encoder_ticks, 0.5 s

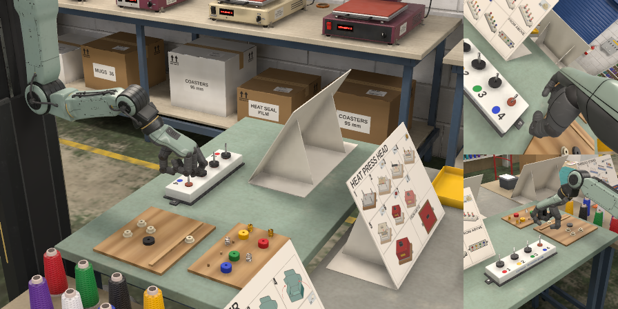R joints -2 -11 115 12 -70 -18, 491 72 96, 0 1 -100, 94 33 0, 25, tips 22 25 129, 22 87 131, 8 52 89, -13 48 80. Torso joints 836. Base. Camera 1587 -1248 988, -52 74 -43, 82 57 -2
2028,1928,3361,2183,1257,1844,25,22,25,129,22,87,131,8,52,89,-13,48,80,836,0,0,2048

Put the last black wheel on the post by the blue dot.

2274,2016,3237,2360,1180,1497,26,22,25,129,22,87,131,8,53,89,-13,48,80,836,0,0,2048
